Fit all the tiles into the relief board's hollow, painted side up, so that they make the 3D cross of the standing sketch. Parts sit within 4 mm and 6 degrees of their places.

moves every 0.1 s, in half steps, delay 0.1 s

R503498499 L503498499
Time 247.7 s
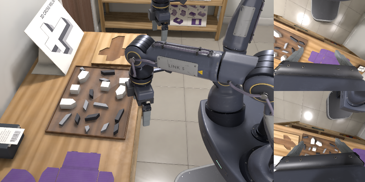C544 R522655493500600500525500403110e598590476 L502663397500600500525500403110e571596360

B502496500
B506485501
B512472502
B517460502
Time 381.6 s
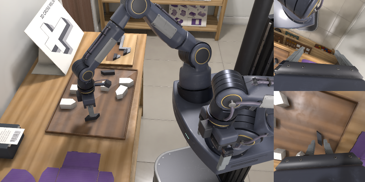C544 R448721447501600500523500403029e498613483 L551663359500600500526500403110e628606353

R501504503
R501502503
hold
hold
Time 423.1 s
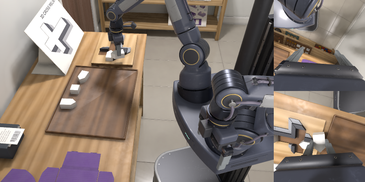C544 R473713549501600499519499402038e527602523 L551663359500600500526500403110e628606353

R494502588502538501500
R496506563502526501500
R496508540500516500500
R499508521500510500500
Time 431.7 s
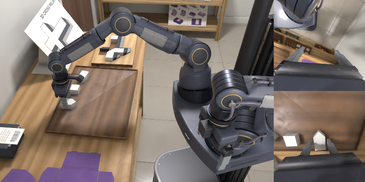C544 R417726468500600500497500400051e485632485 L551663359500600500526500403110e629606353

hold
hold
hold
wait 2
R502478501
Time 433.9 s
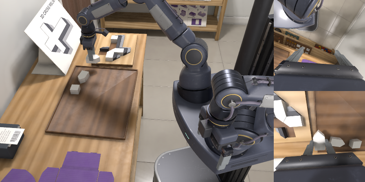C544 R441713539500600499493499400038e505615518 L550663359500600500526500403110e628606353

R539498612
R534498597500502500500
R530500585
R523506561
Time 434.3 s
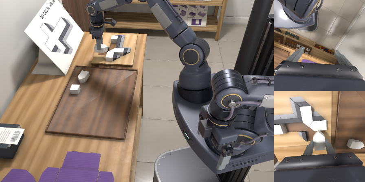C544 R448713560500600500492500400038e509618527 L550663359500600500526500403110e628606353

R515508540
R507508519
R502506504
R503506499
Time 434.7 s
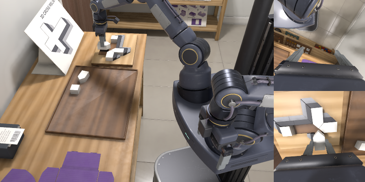C544 R451715570500600500492500400038e509621532 L550663359500600500526500403110e628606353

hold
hold
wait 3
R502498497
hold
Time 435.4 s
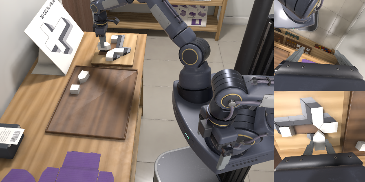C544 R451716570500600500492500400038e509621532 L550663359500600500526500403110e628606353

R501496498
hold
hold
R502500501
R502502501
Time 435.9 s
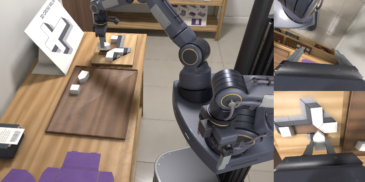C544 R451716569500600500492500400038e509621532 L550663359500600500526500403110e628606353

R500508500
R501512498
R503520499
R503526499
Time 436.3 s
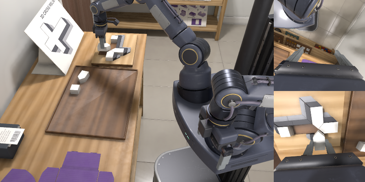C544 R451718569500600500492500400038e508622532 L550663359500600500526500403110e628606353

R503528499
R501526498
R500516500
R501506498
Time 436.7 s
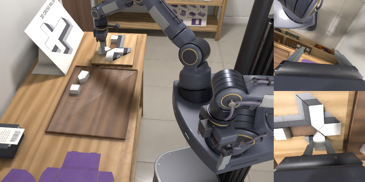C544 R451724569500600500492500400038e507625533 L550663359500600500526500403110e628606353

R501502498
hold
hold
R501502498500500500510
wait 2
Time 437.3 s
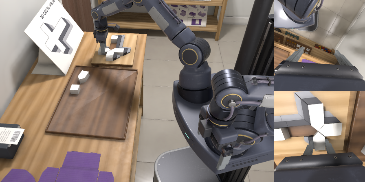C544 R451725569500600500491500400038e506625533 L551663359500600500526500403110e628606353

hold
R502498501
hold
hold
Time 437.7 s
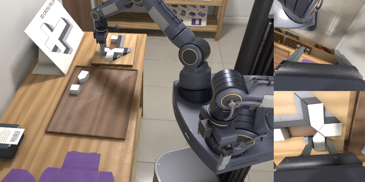C544 R451725569500600500491500400048e506625533 L551663359500600500526500403110e628606353

hold
R501480498
R500464496500500500503
R497466486500490500500
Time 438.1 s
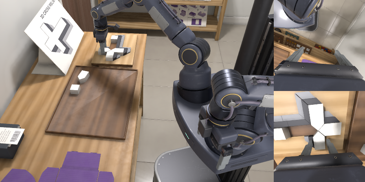C544 R450723569500600500491500400048e507625533 L550663359500600500526500403110e628606353

R491476473500480500500
R481486451500466500500
R472490431500450500500
R466494415500438500500
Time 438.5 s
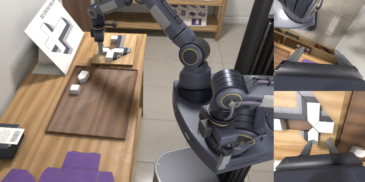C544 R447718561500600500512500401051e507621530 L551663359500600500526500403110e628606353

R466496408500434500500
R463496404500432500500
R462498406500432500500
R462498406500432500500
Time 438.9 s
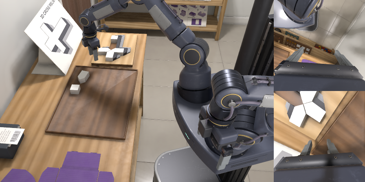C544 R440718544500600500553500415051e505620525 L550663359500600500526500403110e628606353

R465498409499434502500
R468500419499442502500
R472502431500450500500
R480506445500462500500
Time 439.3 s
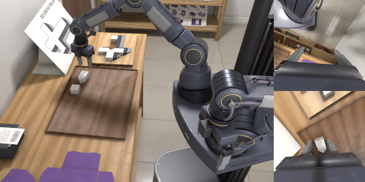C544 R431718522500600500590500456051e500621520 L550663359500600500526500403110e628606353

R489508469500478500500
R495508485500488500500
R500506496
R501504498499500502500
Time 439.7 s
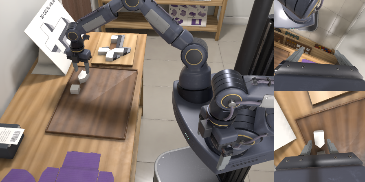C544 R428720516501600500596500471051e497624517 L550663359500600500526500403110e628606353

R503504499
hold
R502498501
hold
hold
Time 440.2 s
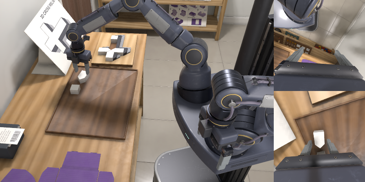C544 R428721516500600500595500470051e497624517 L551663359500600500526500403110e628606353

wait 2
R502506501
R502512501
R503520502
R502522501
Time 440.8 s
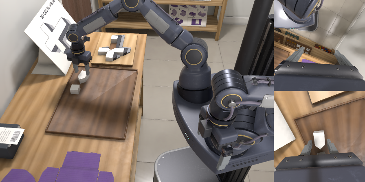C544 R428723516500600500595500470051e496625517 L550663359500600500526500403110e628606353

R502518501
R502508501
R503502499
hold
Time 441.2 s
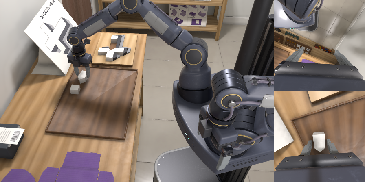C544 R428726516500600500595500470051e495627518 L550663359500600500526500403110e628606353

R501498498500500500479
hold
hold
hold
hold
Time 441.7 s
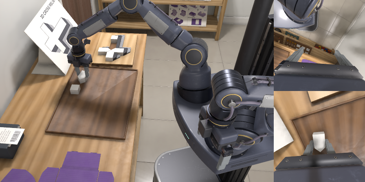C544 R428726516500600500595500470038e495627518 L550663359500600500526500403110e628606353

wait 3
R502478501500500500490
R502458504
R509448515500498500500
R519448533500496500500
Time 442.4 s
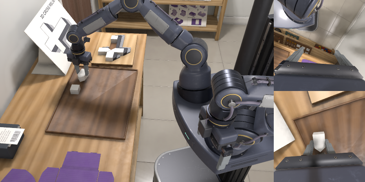C544 R428722516500600500595500470038e496625518 L550663359500600500526500403110e628606353

R532458558500494500500
R545472580500492500500
R554484598500492500500
R556490606500490500500
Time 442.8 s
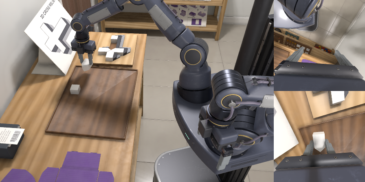C544 R435714528500600500597500475038e504619523 L550663359500600500526500403110e628606353

R560496611500490500500
R562498612500490500500
R562498612500488500500
R559498610500488500500
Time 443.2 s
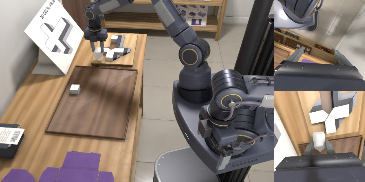C544 R447713552500600500598500482038e513617532 L550663359500600500526500403110e628606353

R553498599503492499500
R545500580501494498500
R532504558500494500500
R522508537
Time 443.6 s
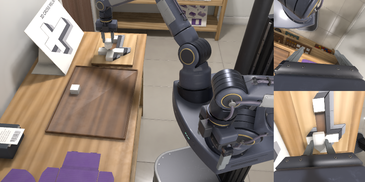C544 R459713574501600500599499489038e519619539 L551663359500600500526500403110e628606353

R511510516502498501500
R504508505
R501504498
R501502498
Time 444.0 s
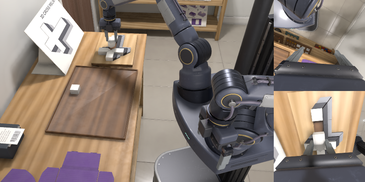C544 R462715579500600500600500491038e520620541 L551663359500600500526500403110e628606353

hold
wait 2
R503498499
R503502499
R503506499
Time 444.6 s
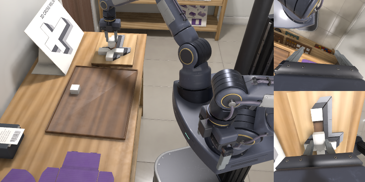C544 R462716579500600500600500491038e520620541 L551663359500600500526500403110e628606353

R501512498
R501520498
R503526499
R503526499
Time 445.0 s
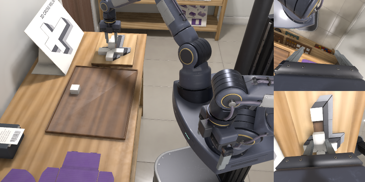C544 R462719579500600500600500491038e519622542 L551663359500600500526500403110e628606353

R501524498
R502516497
R500506496
R500502496
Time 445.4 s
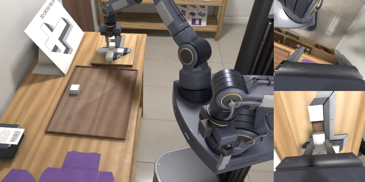C544 R462724579500600500600500491038e518624543 L550663359500600500526500403110e628606353

hold
hold
hold
R500500500500500500510
hold
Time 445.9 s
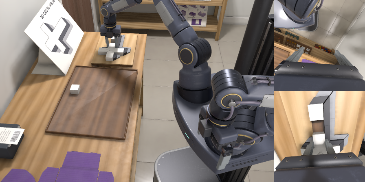C544 R462725578500600500600500491038e518624543 L551663359500600500526500403110e628606353

hold
hold
R503498499
hold
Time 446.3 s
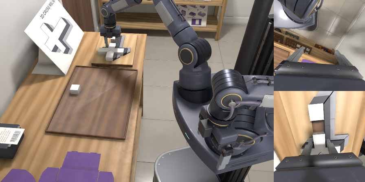C544 R461725578500600500600500491048e518625543 L551663359500600500526500403110e628606353

hold
hold
R501480498
R499466497500500500503
R493468484
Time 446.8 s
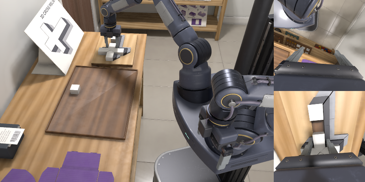C544 R462724578500600500600500491048e518624542 L550663359500600500526500403110e628606353

R486478465
R475486442
R466492422
R458494405
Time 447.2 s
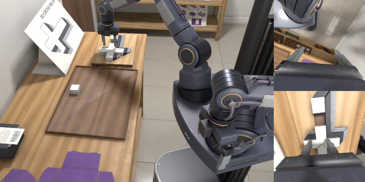C544 R458719571500600500600500491051e518620539 L551663359500600500526500403110e628606353

R452496392
R451496389
R451498387
R451498389
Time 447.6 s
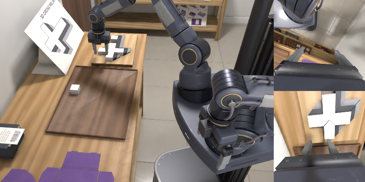C544 R448718549500600500600500491051e512618531 L550663359500600500526500403110e628606353

R451498389
R452498392e463514465
R452498392
R452500392
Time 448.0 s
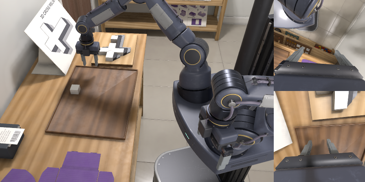C544 R436718524500600501600500491051e504619523 L550663359500600500526500403110e628606353

R451498389
R458500401
R465502417
R475506442
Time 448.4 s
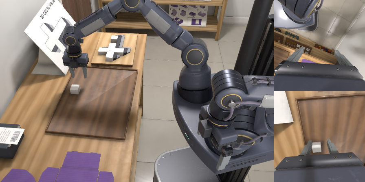C544 R426718501500600500600500491051e495624512 L550663359500600500526500403110e628606353

R483508463
R493508484
R500508496
R502504501
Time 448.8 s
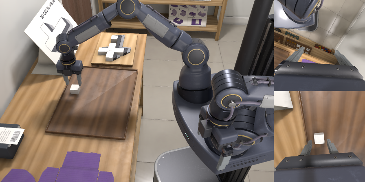C544 R422720492500600500600500491051e491627507 L550663359500600500526500403110e629607353

R502502501
hold
hold
hold
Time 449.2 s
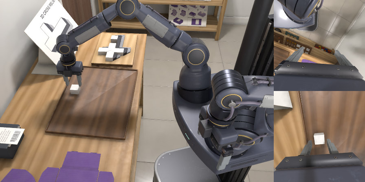C544 R422721492500600500600500491051e490628507 L551663359500600500526500403110e629607353

hold
hold
R501500503
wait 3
R502504501
R502510501
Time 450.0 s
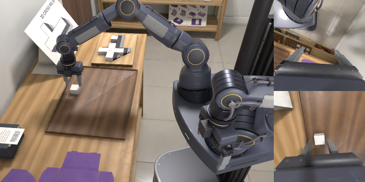C544 R422721492500600500600500491051e490628507 L551663359500600500526500403110e628607353

R502518501
R502522501
R502516501
R502508501
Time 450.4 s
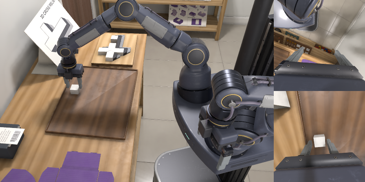C544 R422725492500600500600500491051e489630507 L550663359500600500526500403110e628607353

hold
R503500499
R503498499500500500479
hold
hold
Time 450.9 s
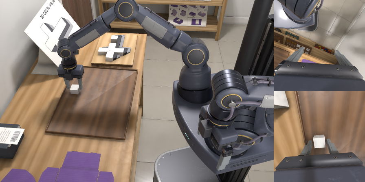C544 R422726492500600500600500491051e489630507 L551663359500600500526500403110e629607353

hold
hold
hold
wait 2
R502480501
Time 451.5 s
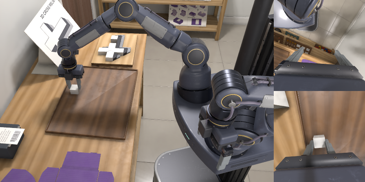C544 R422726492500600500600500491038e489630507 L550663359500600500526500403110e629607353

R502458504
R508448514
R515450533
R525460558
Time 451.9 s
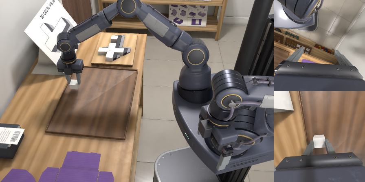C544 R423718495500600500600500491038e491626508 L551663359500600500526500403110e629607353

R534472578
R541484596
R545490609
R548496612
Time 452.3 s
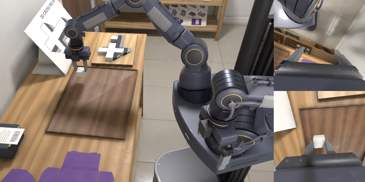C544 R430713513500600500600500491038e499620516 L551663359500600500526500403110e628607353

R545498609
R546498611500500500500
R548498612
R547498610
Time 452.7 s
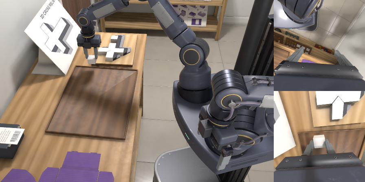C544 R440713538500600500600500491038e508618526 L550663359500600500526500403110e628606353

R548498612
R547496610
R547498610
R546498611
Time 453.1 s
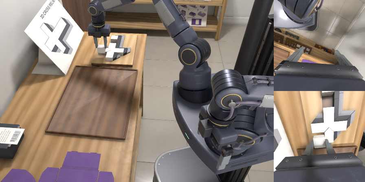C544 R450712562500600500600500491038e514618534 L550663359500600500526500403110e628606353

R545500606
R543500598
R536502582
R526504561
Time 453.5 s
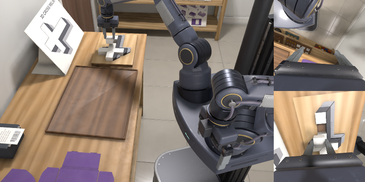C544 R460713584500600500600500491038e518623542 L551663359500600500526500403110e628606353

R518508539
R508508517
R502506504
R501504498
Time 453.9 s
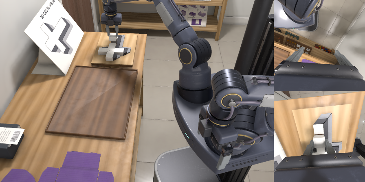C544 R463715592500600500600500491038e519627546 L551663359500600500526500403110e628606353

R502502497
hold
hold
hold
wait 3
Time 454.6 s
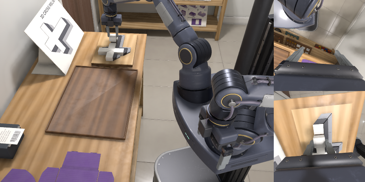C544 R463716592500600500600500491038e519627546 L551663359500600500526500403110e628606353

hold
R502498497
R503502495
R504506498
R503512499
R503520499
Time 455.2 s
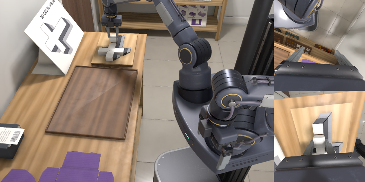C544 R463717591500600500600500491038e519627546 L551663359500600500526500403110e628606353

R501526498
R501526498
R503524499
R502516501
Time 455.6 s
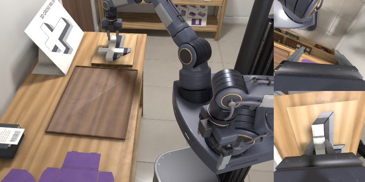C544 R463723591500600500600500491038e518630547 L551663359500600500526500403110e628606353

R500506500
R501502498
hold
R501500498
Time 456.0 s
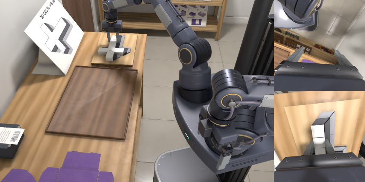C544 R463725591500600500600500491038e517631547 L551663359500600500526500403110e628606353

hold
hold
R500498500500500500510
hold
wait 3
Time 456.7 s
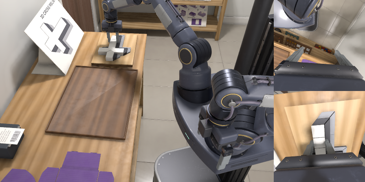C544 R463725592501600500600499491039e517631547 L551663359500600500526500403110e628606353

hold
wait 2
R501472498
R500444496500500500540
R494434482499500502540
